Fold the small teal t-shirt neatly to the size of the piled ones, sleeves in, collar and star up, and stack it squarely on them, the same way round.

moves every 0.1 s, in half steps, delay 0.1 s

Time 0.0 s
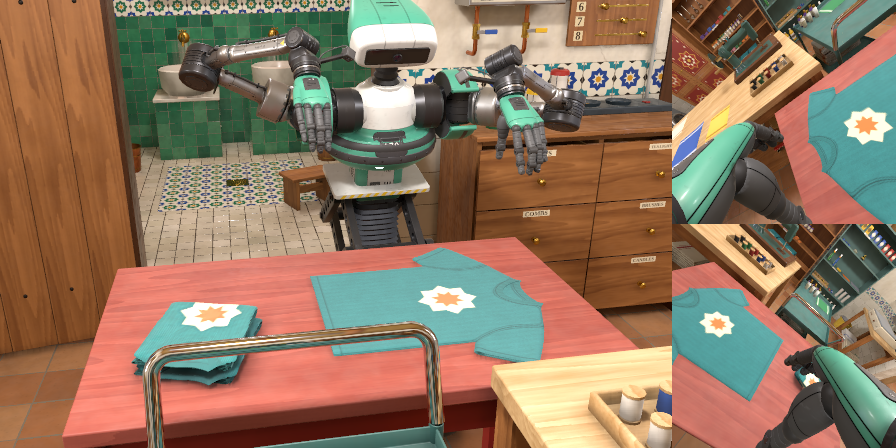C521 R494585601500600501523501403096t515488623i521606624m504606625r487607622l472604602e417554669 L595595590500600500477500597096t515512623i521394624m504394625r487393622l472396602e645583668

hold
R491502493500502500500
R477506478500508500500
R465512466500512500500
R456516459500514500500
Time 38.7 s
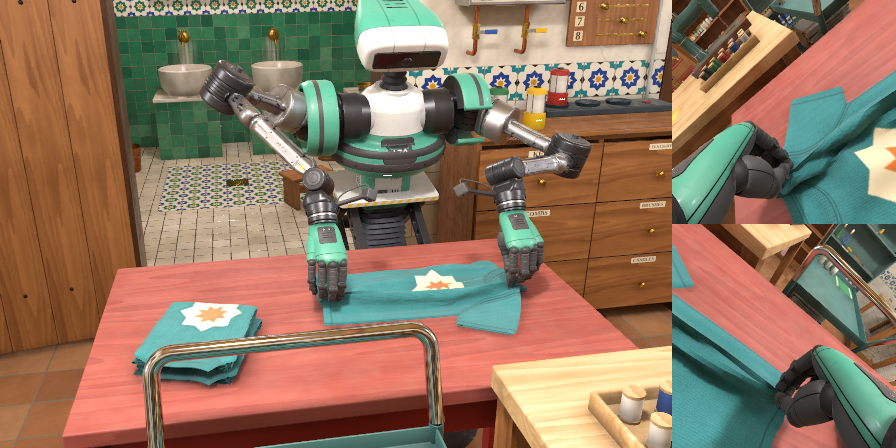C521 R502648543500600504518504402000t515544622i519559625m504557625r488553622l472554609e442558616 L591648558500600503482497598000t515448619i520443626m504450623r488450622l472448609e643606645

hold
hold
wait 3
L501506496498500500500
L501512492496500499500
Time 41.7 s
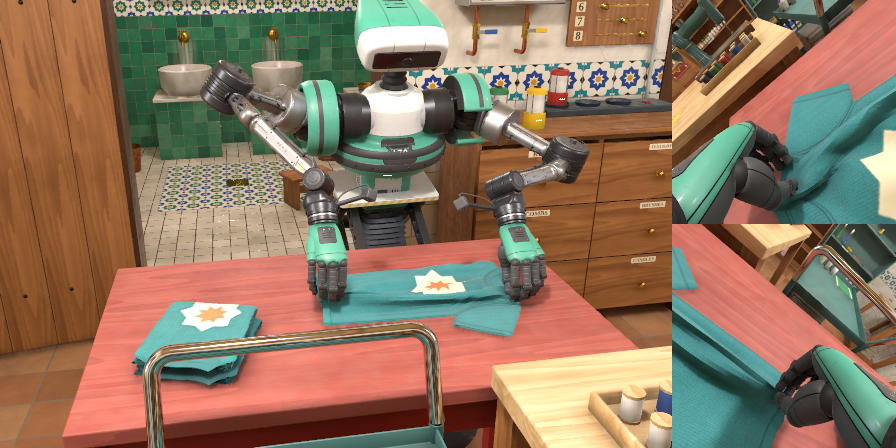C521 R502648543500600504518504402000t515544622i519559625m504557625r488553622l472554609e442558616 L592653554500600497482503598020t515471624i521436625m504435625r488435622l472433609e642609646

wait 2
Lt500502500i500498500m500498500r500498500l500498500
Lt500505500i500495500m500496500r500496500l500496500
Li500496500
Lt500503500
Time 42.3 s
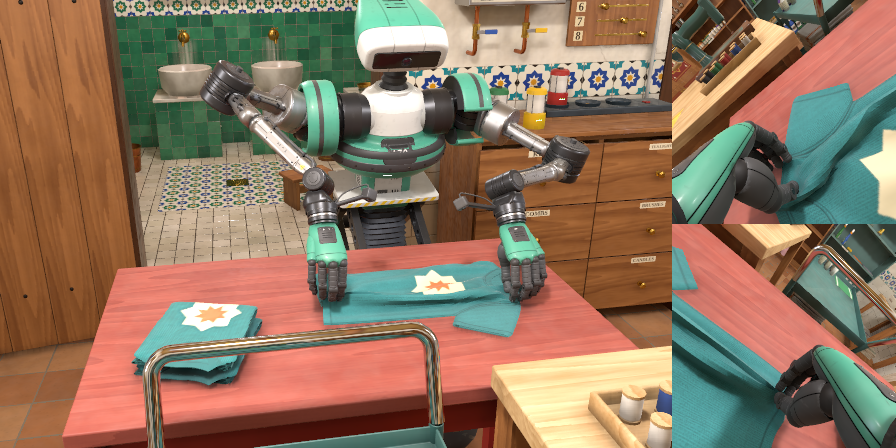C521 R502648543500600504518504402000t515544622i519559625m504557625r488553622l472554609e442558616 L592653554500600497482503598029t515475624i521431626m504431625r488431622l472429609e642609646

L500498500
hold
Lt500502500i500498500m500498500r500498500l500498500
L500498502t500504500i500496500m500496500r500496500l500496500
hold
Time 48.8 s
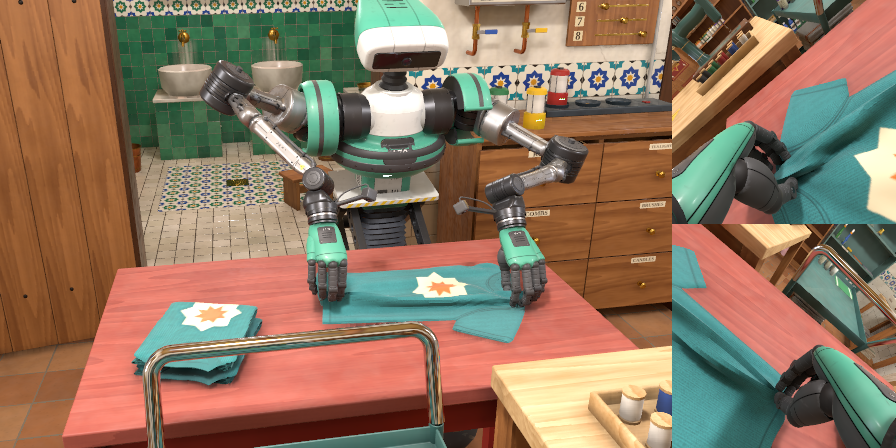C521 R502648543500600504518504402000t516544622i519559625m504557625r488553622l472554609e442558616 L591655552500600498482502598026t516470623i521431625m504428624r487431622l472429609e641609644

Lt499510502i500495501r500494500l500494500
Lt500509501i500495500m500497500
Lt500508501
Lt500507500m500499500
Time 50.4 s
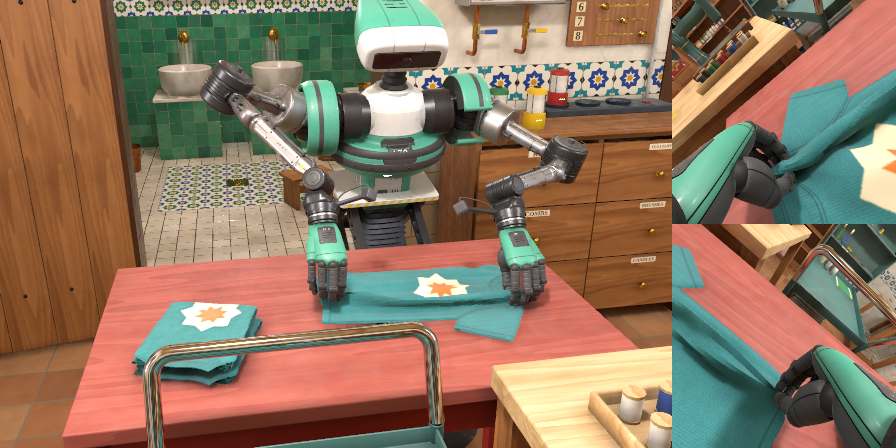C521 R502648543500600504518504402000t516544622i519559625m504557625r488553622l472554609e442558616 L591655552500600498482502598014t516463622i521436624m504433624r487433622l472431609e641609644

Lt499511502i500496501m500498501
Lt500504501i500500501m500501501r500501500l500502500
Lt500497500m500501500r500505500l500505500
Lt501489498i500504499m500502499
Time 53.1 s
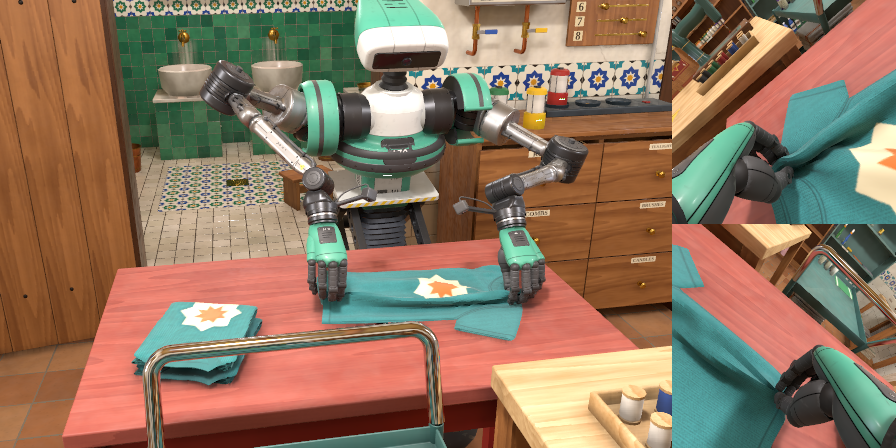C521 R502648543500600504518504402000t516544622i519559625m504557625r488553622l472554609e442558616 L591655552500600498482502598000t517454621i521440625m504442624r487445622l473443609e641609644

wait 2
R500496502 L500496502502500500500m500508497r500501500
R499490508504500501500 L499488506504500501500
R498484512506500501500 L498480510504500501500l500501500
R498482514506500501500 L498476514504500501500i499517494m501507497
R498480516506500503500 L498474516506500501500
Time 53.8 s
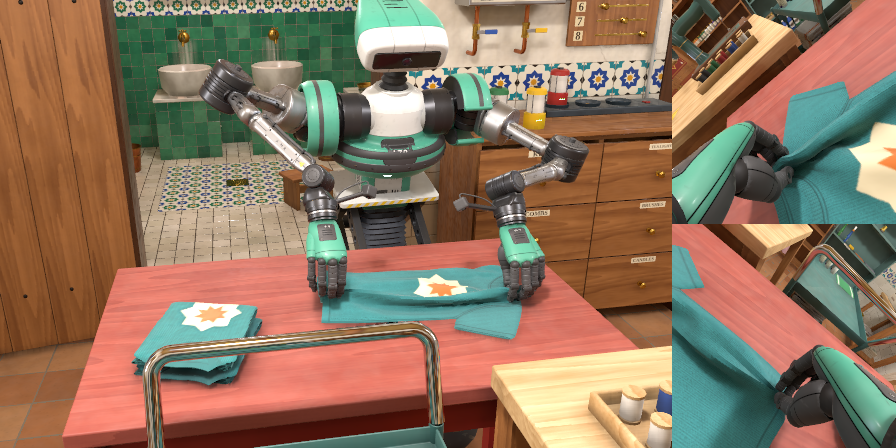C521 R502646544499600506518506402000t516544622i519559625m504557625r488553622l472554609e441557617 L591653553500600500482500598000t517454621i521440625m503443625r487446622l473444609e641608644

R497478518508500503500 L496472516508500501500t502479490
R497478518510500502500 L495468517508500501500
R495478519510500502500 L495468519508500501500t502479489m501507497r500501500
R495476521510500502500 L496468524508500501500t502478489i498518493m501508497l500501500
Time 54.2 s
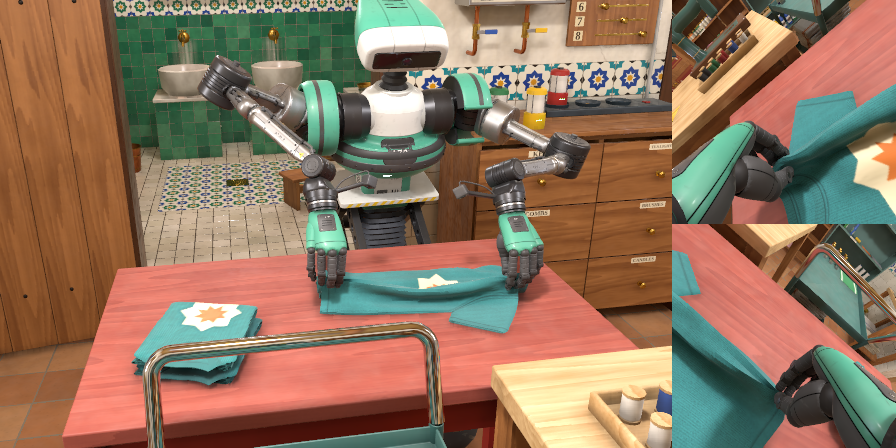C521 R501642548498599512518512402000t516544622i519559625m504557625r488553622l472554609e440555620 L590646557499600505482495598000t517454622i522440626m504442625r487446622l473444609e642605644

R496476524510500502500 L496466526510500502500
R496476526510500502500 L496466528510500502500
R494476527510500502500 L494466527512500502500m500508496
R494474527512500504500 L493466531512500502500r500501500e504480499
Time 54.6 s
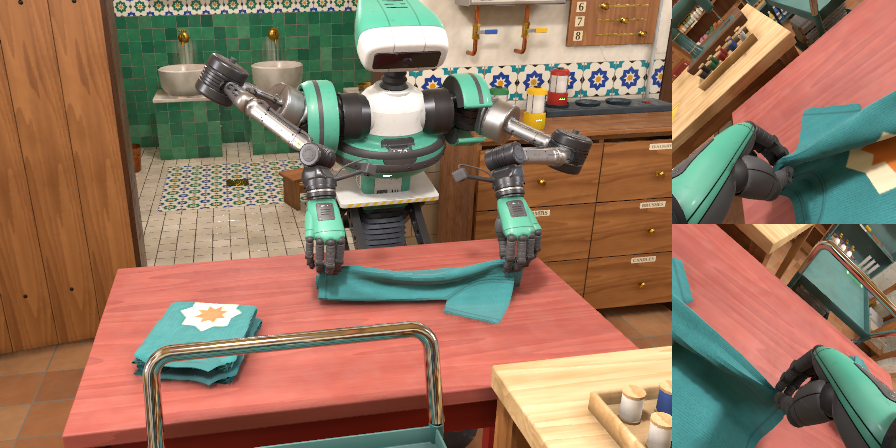C521 R501637552497598518517518403000t516544622i519559625m504557625r488553622l472554609e438554622 L590640562498599510482489598000t517454622i521440626m505443625r487447622l472445609e643603644

R494474527512500504500 L495464532512500502500e506478501
R495474530512498502500 L495466532512500502500
R495474530512498502500 L495466532512500504500
R493476529512500502500 L493468533512500504500
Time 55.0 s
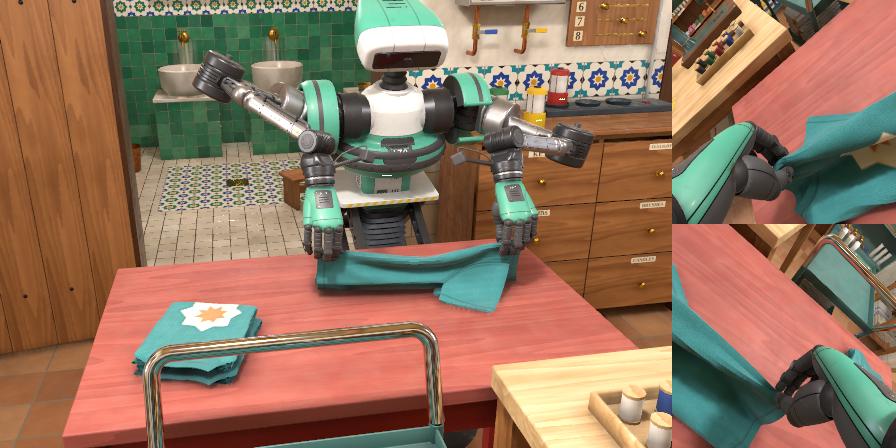C521 R499632558495597525517525405000t516544622i519559625m504557625r488553622l472554609e436553625 L589633568497598519482481597000t517454622i521440626m504443625r487448622l472445609e644599644

R494476527512500502500 L495468532512500502500
R496476528512500502500 L493468531512500502500
R496476526512500502500 L493470531512500502500
R496478526510500504500r500499500 L493472529512500502500
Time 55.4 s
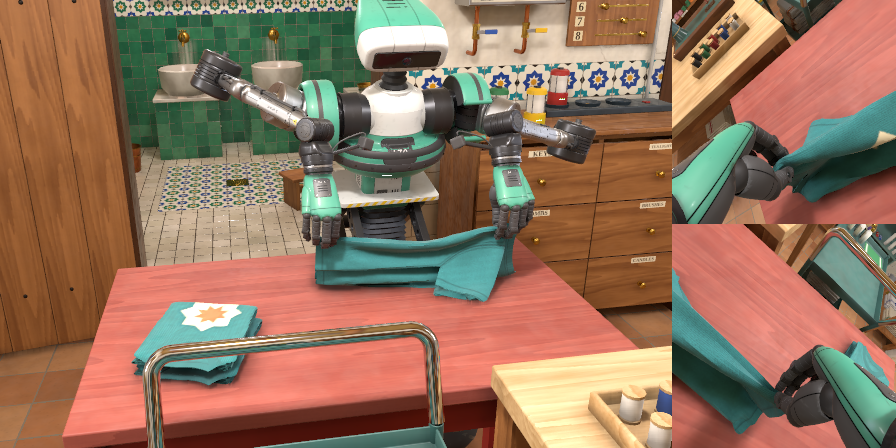C521 R498626565494594534517534408000t515544622i519559625m504557625r488553622l472554609e434552628 L587626576495596527483472594000t517454622i521440626m504443625r487448622l472445609e644597644

R494480525510500504500 L496474528512500502500
R494482523510500502500 L496476528512500502500
R495484521510500502500 L496476526510500502500e504480501
R497484522510500502500 L494478523510502502500e504472501
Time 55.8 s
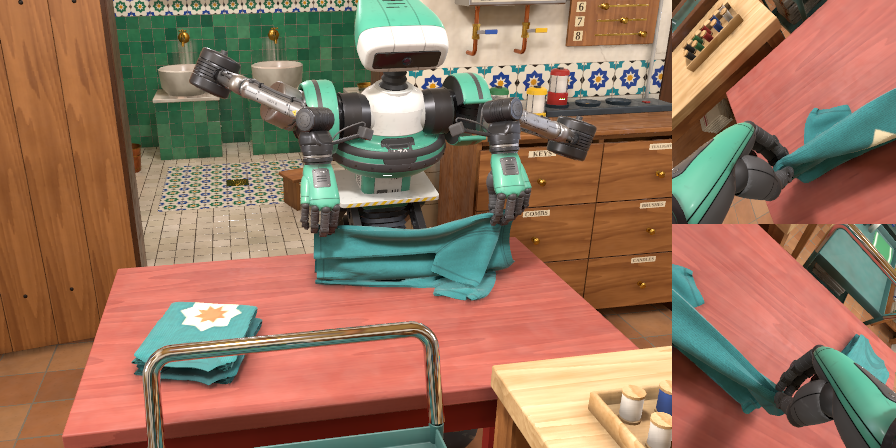C521 R497623570493592539516540410000t515544622i519559625m504557625r488552622l472554609e433552629 L586621582494594534483465592000t517454622i521440626m504443625r487448622l472445609e644595643

R497484520508500501500 L497480522510500502500e506474503
R497486518506500501500 L497482520508500501500e504478503
R498488516506500501500 L497484518506500501500e504482503
R498492510 L498490512504500501500e504486503
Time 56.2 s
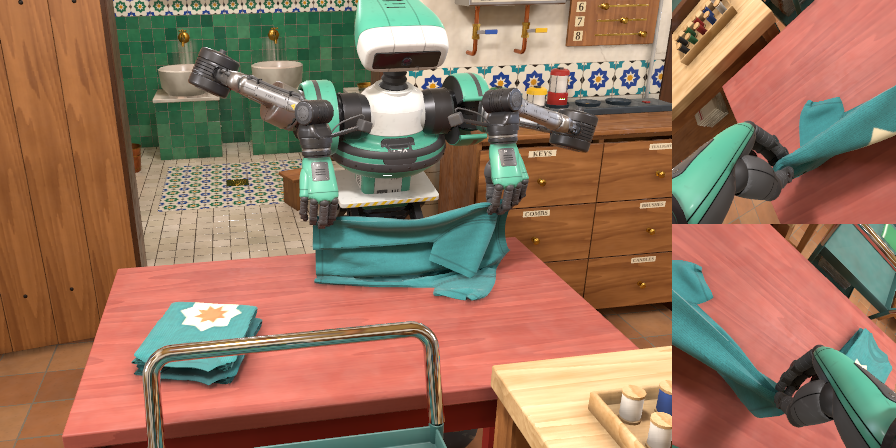C521 R497619575492589545516545412000t515544622i519559625m504557625r488552622l472554609e432552631 L585617587493591540483459590000t517454622i521440626m504443625r487448622l472445609e645589644

L499496504
R500498500502500500500
hold
hold
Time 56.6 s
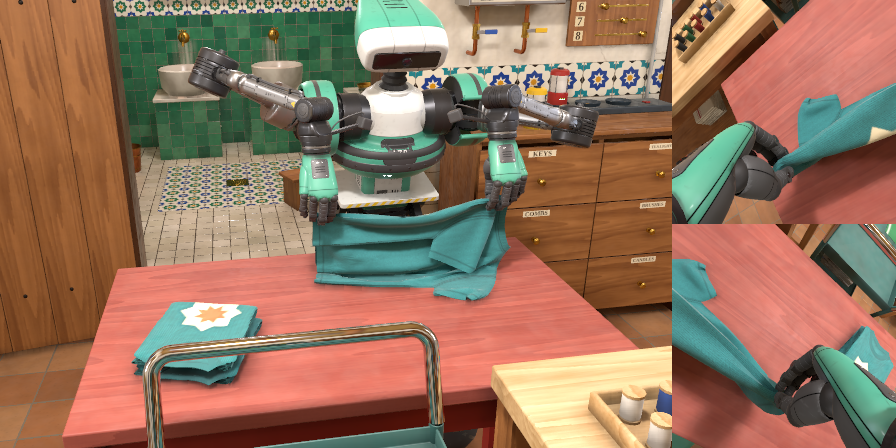C521 R496618575492588546516547413000t515544622i519559625m504557625r488552622l472554609e433552631 L585616588493591541483458589000t517454622i521440626m504443625r487448622l472445609e645588644

hold
hold
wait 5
R501506496 L501504496502500500500
R501510492502500502500 L501510492
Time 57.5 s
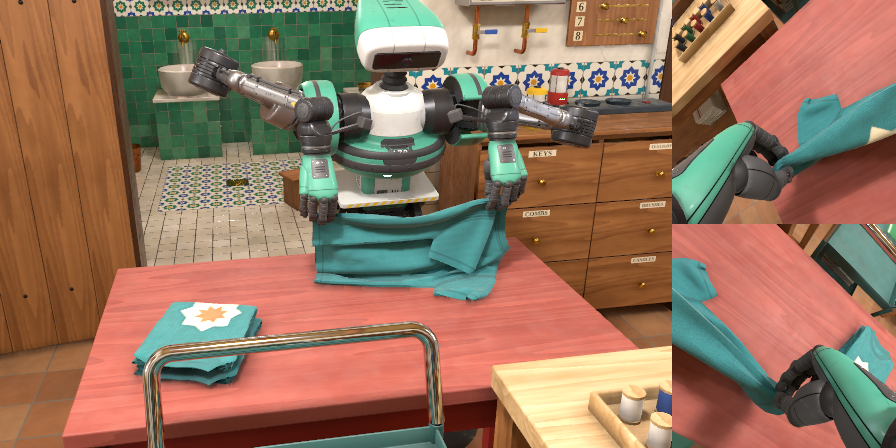C521 R496619575492588547516547413000t515544622i519559625m504557625r488552622l472554609e433552630 L585616587493591542483458589000t517454622i521440626m504443625r487448622l472445609e645588644

R502514488504500503500 L502514486504500501500
R504514484506500501500 L504514484
R502516484506500501500 L504516484504500501500
R502518484506500501500 L502518484
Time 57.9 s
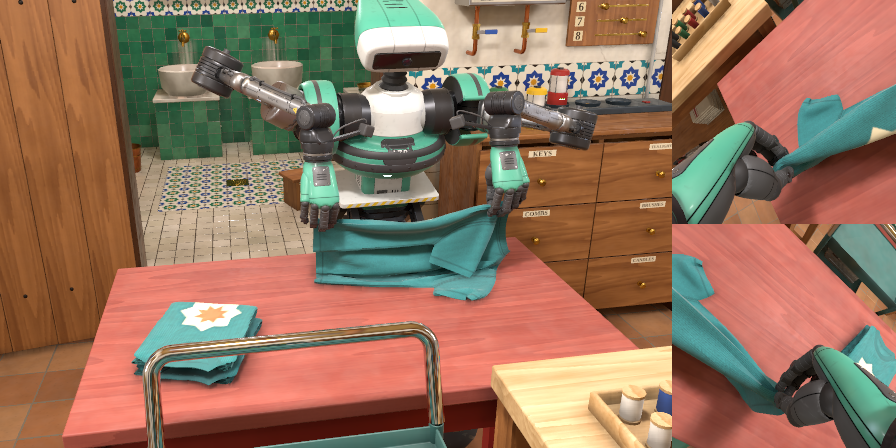C521 R497622573491586549515550415000t515544622i519559625m504557625r488552622l472554609e435551628 L586619585492590544484456588000t517454622i521440626m504443625r487448622l472445609e644589643

R503520482506500501500 L503518482504500501500
R503520480506500501500 L505520479504500503500
R503522478506500501500 L503522478504500503500
R505522479506500501500 L503524478504500501500
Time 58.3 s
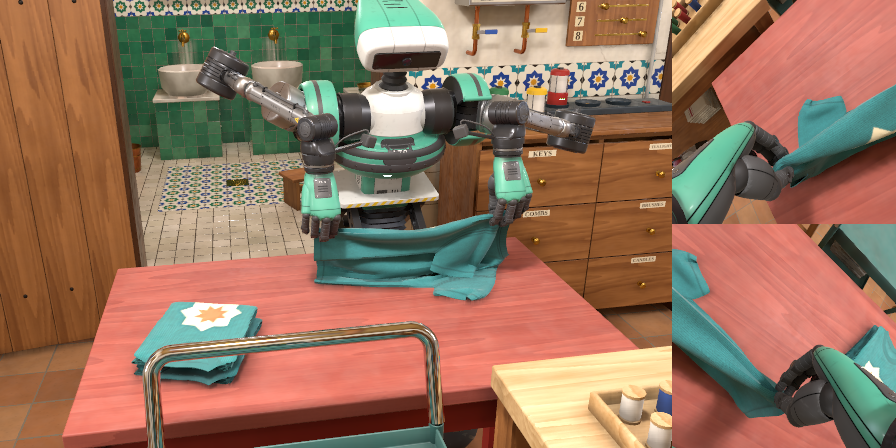C521 R497626569490584553515554417000t515544622i519558625m504557625r488552622l472554609e439551623 L586623581491588546484453587000t517454622i521440626m504443625r487448622l472445609e643591641

R505524479506500501500 L506522477504500501500
R503524478506500501500 L506524475504500501500
R504524476506500501500 L504524474504500501500
R506524475506500501500 L504526474504500501500
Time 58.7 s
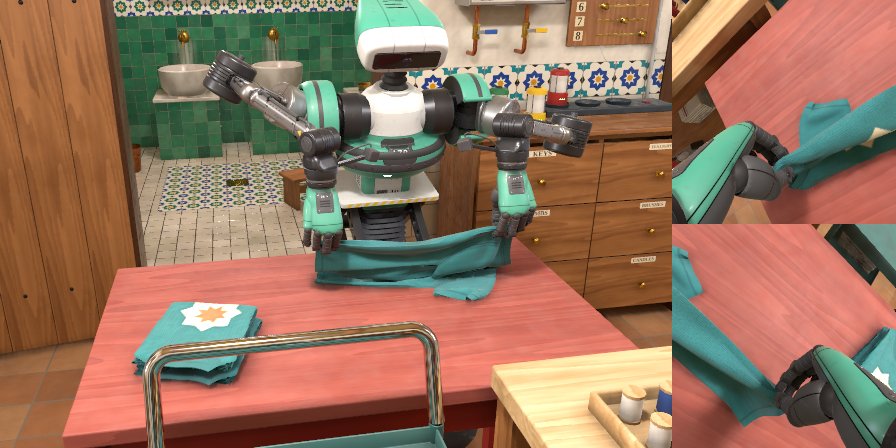C521 R498631564490581558514559420000t515544622i519558625m504557625r488552622l472554609e445553617 L587629575491586550485450585000t517454622i521440626m504443625r487448622l472445609e639593638

R506526475506500501500 L506526475504500501500
R506526477506500501500e522520473 L506526475506500501500
R504526476506500501500e514532474 L504526474506500501500
R504528476506500501500 L504526474504500501500
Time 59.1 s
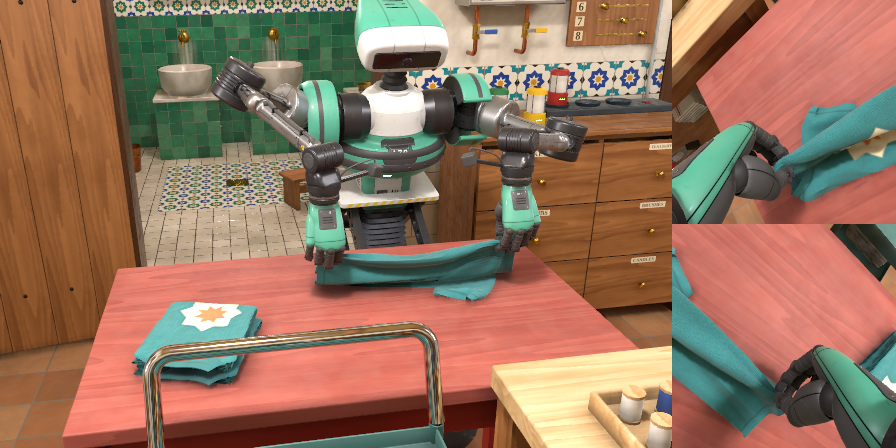C521 R499636560489578561514562423000t515544622i519558625m504557625r488552622l472554609e449556612 L588633571491584553485446583000t517454622i521440626m504443625r487448622l472445609e636594636

R504528476506500501500 L504528474504500501500
R506524475504500501500 L506526475506500501500
R506524475504500501500 L506526477
R504524476504500501500 L506524477504500501500
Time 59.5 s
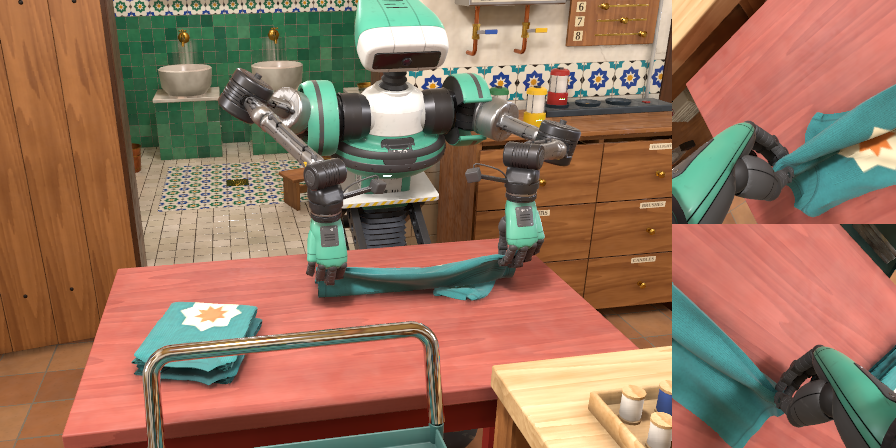C521 R500642554488576564514565426000t515544622i519558625m504557625r488552622l472554609e454561607 L589639565490582556485443581000t517454622i521440626m504443625r487448622l472445609e632595633

R503524478 L506524477
R503522478 L504522476502500500500
R503518478 L503520478
R505516479 L505518481
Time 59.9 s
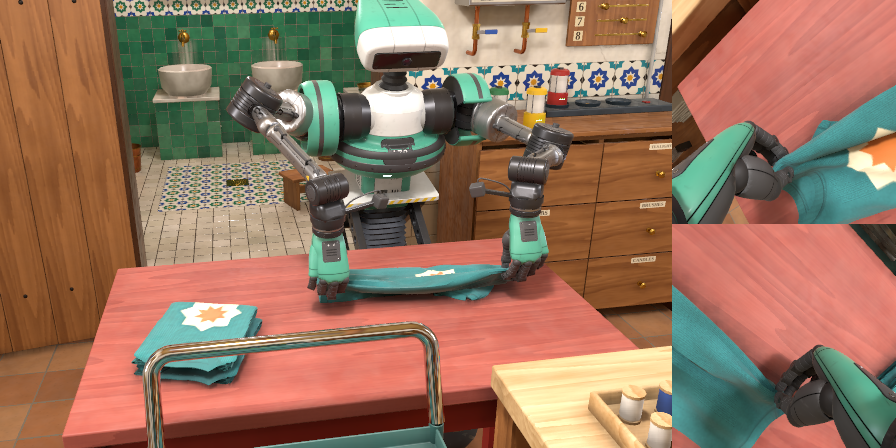C521 R501647550488575566514567427000t515544622i519558625m504557625r488552622l472554609e459565603 L590644560490581558486441580000t517454622i521440626m504443625r487448622l472445609e626596630

R505516481 L505518481
R503514480498500500500 L503516480
R503512482496500499500 L503514482
R502512484496500499500 L502512484
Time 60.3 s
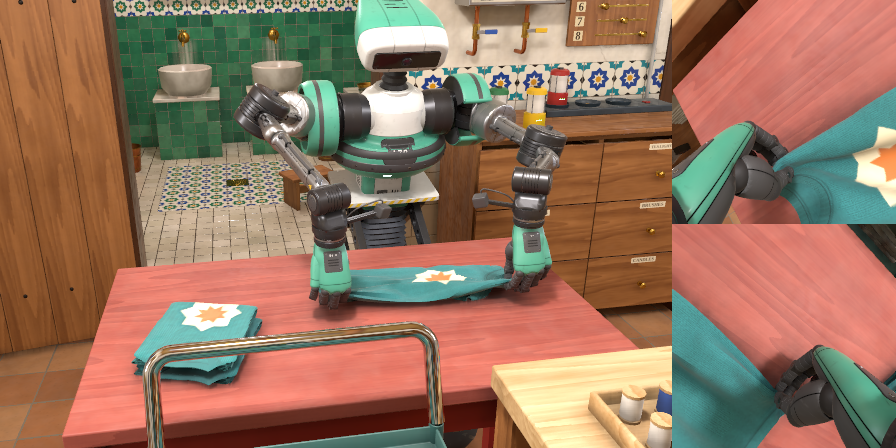C521 R502650545488575565514566426000t515544622i519558625m504557625r488552622l472554609e463569601 L591648556490581558486441579000t517454622i521440626m504443625r487448622l472445609e621597627

R502510486496500499500e505514495 L502512486
R502508488e501518496 L502510488
R501504494
R501500496 L500500498
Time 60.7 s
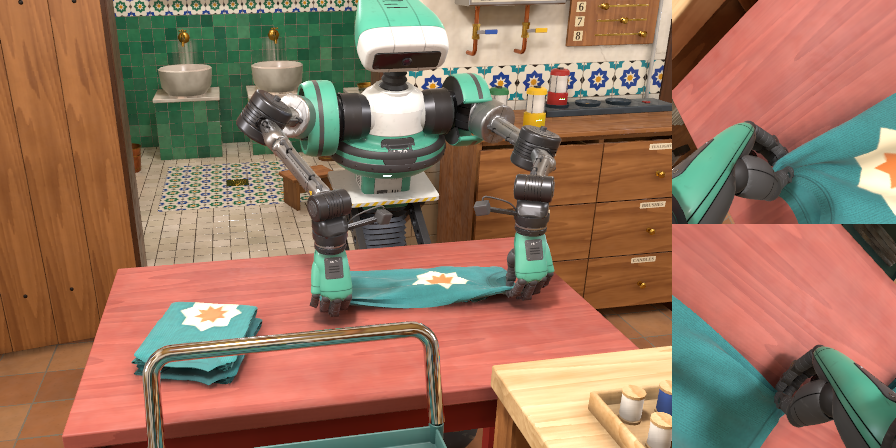C521 R502652542488576564514565425000t515544622i519558625m504557625r488552622l472554609e464572600 L591650553490581558486441580000t517454622i521440626m504443625r487448622l472445609e618597626

hold
hold
hold
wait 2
R500498500498500500500 L500500498
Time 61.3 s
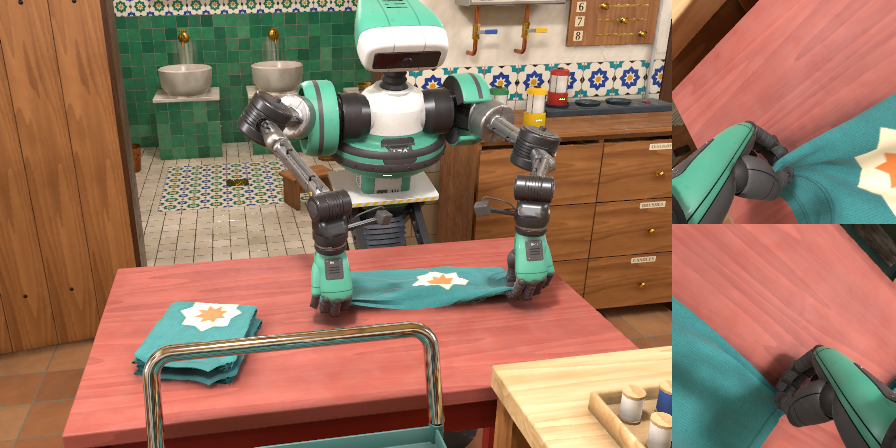C521 R502652542488576564514565425000t515544622i519558625m504557625r488552622l472554609e464572600 L591650553490581558486441580000t517454622i521440626m504443625r487448622l472445609e618597626

R501500496 L501500496
R501500494498500500500 L501500492
R501502492498500500500 L501500492
R501500492496500499500 L501502492
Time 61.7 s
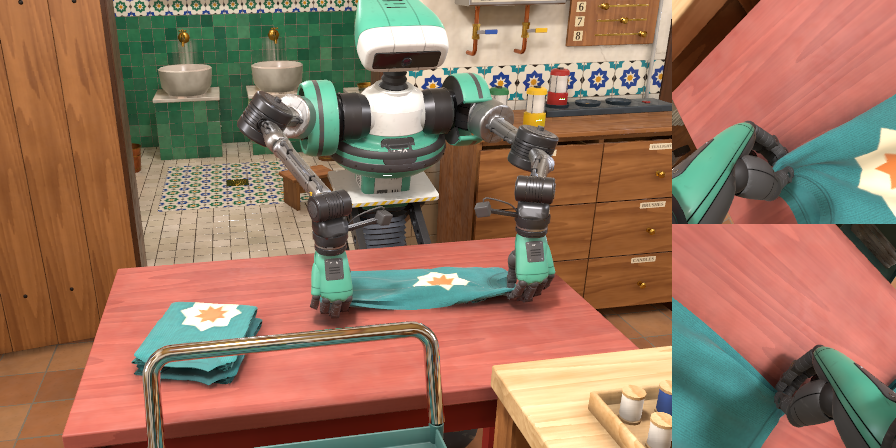C521 R503652541489577563514564424000t515544622i519558625m504557625r488552622l472554609e464572600 L592651552490581558486441580000t517454622i521440626m504443625r487448622l472445609e616597626

R501500492e498508500 L501502492
R499500494498500500500e496510499 L501500494
R499502496498500500500 L501500494
R500500498
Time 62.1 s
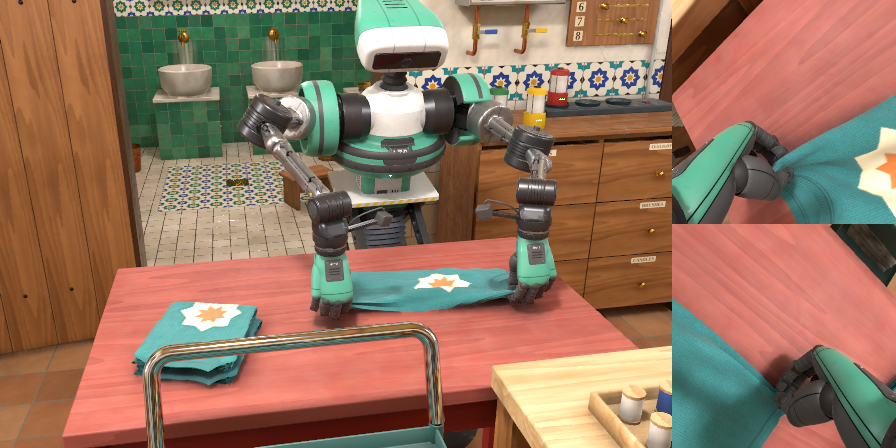C521 R503653539489579561514562423000t515544622i519558625m504557625r488552622l472554609e464574599 L592651550490581558486441580000t517454622i521440626m504443625r487448622l472445609e613596624

hold
hold
hold
R500498500496500499500t503521490i501484494 L500500500498500500500t502479489
R500498500492500499500t502511495i501489496m500496498r500503500l500502500 L500500500494500499500t501489495i500512496m500504498r500497500l500498500
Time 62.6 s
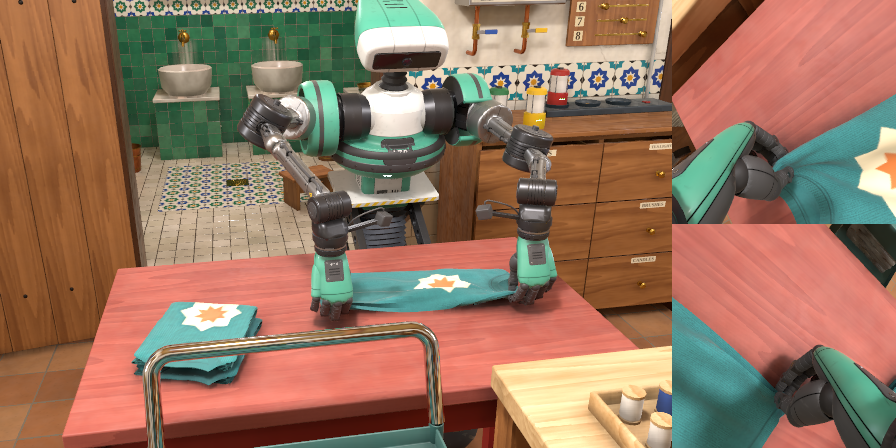C521 R503653539489579560515562423000t515544622i519558625m504557625r488552622l472554609e464574599 L592651550490581558486441580000t517454622i521440626m504443625r487448622l472445609e613596624

R500496500490500498500t500497501i501497499m500501500r500507500l500506500 L500500502492500499500t499504501i500505499m500500499r500494500l500494500
R500496500490500498500t499490502i500501500m500503500r500507499l500506500 L502500502492500499500t498511502i500501499m500498500r500493500
R500496500490500498500t499486502i500504500m500506500r500508500l501507500 L500500500492500499500t498515502i499497499m500494500r500492500l500494500
R500498500490500498500t499490502i500504501m500503501r500504500l500504500 L500500498492498499500i500498500m500497501r500497500
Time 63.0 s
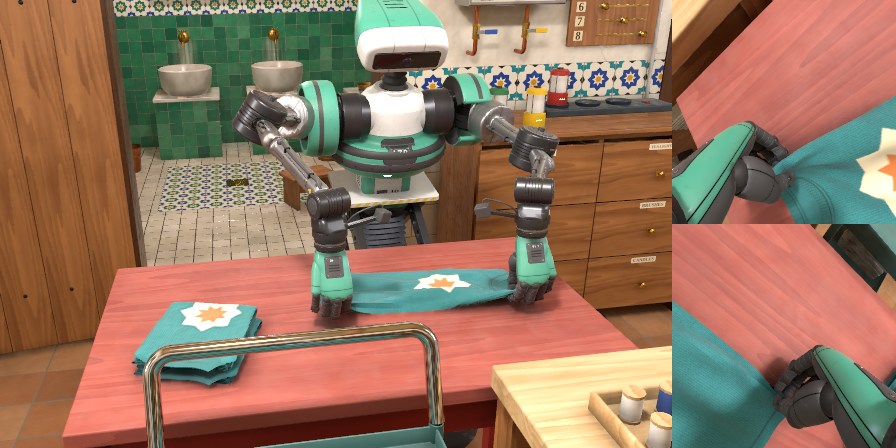C521 R503653539490583555515556419005t516539623i521558625m504558625r488558621l472560609e461572601 L592651550491584553485446583005t516461623i521441625m504442625r487441622l473440609e617597626

R500496500490502496500t500492501i500506501m500506501r500506500l500507500 L500498500492500499500t500509501i500494501m500494501r500494500l500493500e519496509
R500496500490500496500t500497500i500503500m500503500r500503500l500504500 L502496500492500499500t500503500i500497500m500497500r500497500l500496500
R500494502490500498500t500495500i500506500m500506500r500506500l500506500 L500494500492500499500t500505500i500494500m500494500r500493500l500493500
R500494502490500498500t500499500i500501500m500501500r500501500l500501500 L500496500492500499500t500501500i500498500m500498500r500498500l500498500
